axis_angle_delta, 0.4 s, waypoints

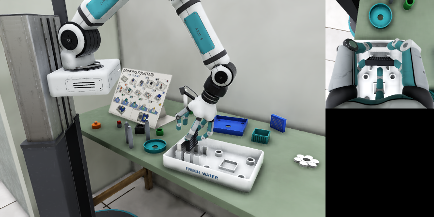R 447 -97 120, -39 27 -88, 92 10 -38, 70, tips 0 -43 147, 40 -13 147, 27 36 147, -24 34 147, -42 -15 147. Base. Camera 340 -921 506, 1 94 -34, 100 -3 -4

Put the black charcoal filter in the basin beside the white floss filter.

position: 0.0 0.0 -0.6; rotation: -1.00 -0.05 0.01 0.8; gripper: 5.6; thumb: 0.0 0.0 0.0; index: 0.0 0.0 0.0; middle: -1.8 -1.6 -0.7; ring: 0.0 0.0 0.0; little: 2.1 1.2 -0.7
base: 0.0 0.0 0.0
